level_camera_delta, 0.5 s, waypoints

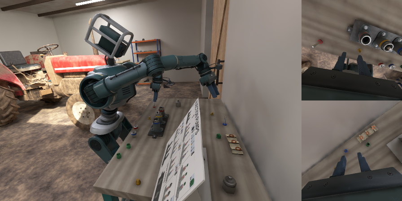R 336 287 770, 36 89 -28, -63 1 -78, 35. L 1 360 972, -18 98 2, -18 -1 -98, 35. Base. Camera 495, -3 35 93, 100 9 0

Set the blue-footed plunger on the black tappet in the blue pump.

R573607513491461485500 L482527660505500527500 B500500500
